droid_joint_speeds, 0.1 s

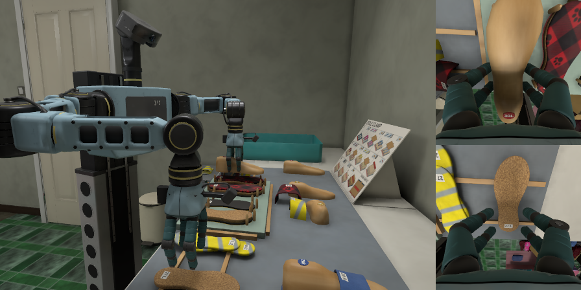R joints 83 61 -85 92 -94 89 -78, 503 -329 86, 0 0 -100, 32 -95 0, 45, tips 18 -31 131, 19 31 131, -19 30 131, -19 -31 131. L joints 94 75 -96 137 -91 88 -10, 338 237 101, 0 0 -100, 31 -95 0, 46, tips 18 30 130, 19 -32 131, -19 -31 131, -19 31 131. Torso joints 644. Base. Camera 774 -707 366, -47 87 -17, 88 48 0

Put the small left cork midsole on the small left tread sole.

[-0.19, -0.05, -0.07, -0.06, -0.11, -0.24, -0.01, 0.59, 0.000, 0.000, 0.000, 0.000, 0.000, 0.000, 0.000, 0.000, 0.000, 0.000, 0.000, 0.000, -0.14, 0.02, -0.08, -0.04, -0.13, -0.13, -0.05, 0.72, 0.000, 0.000, 0.000, 0.000, 0.000, 0.000, 0.000, 0.000, 0.000, 0.000, 0.000, 0.000, 0.000, 0.000, 0.000, 0.00]
